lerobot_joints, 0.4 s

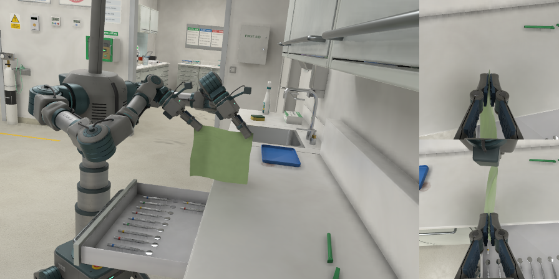R joints 82 11 -63 121 -143 99 63, 477 93 322, 72 37 -58, 45 -89 -1, 2. L joints 93 28 -69 95 -134 101 71, 646 157 322, 66 20 -72, 29 -96 0, 2. Torso joints 310. Base. Camera 1180 -872 609, -54 80 -27, 81 57 9
{"right_j1.pos": 81.7, "right_j2.pos": 10.5, "right_j3.pos": -62.8, "right_j4.pos": 121.1, "right_j5.pos": -142.7, "right_j6.pos": 98.6, "right_j7.pos": 62.8, "right_grip.pos": 2, "left_j1.pos": 93.2, "left_j2.pos": 28.0, "left_j3.pos": -68.5, "left_j4.pos": 94.7, "left_j5.pos": -133.7, "left_j6.pos": 100.9, "left_j7.pos": 70.5, "left_grip.pos": 2, "t1.pos": 310.4, "forward.pos": 0.0, "left.pos": 0.0, "turn_left.pos": 0.0}

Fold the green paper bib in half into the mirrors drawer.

{"right_j1.pos": 81.9, "right_j2.pos": 9.6, "right_j3.pos": -63.2, "right_j4.pos": 120.0, "right_j5.pos": -142.9, "right_j6.pos": 98.5, "right_j7.pos": 62.8, "right_grip.pos": 3, "left_j1.pos": 92.9, "left_j2.pos": 28.7, "left_j3.pos": -68.3, "left_j4.pos": 94.7, "left_j5.pos": -133.5, "left_j6.pos": 100.3, "left_j7.pos": 70.1, "left_grip.pos": 5, "t1.pos": 310.4, "forward.pos": -55.6, "left.pos": -95.0, "turn_left.pos": 2.0}
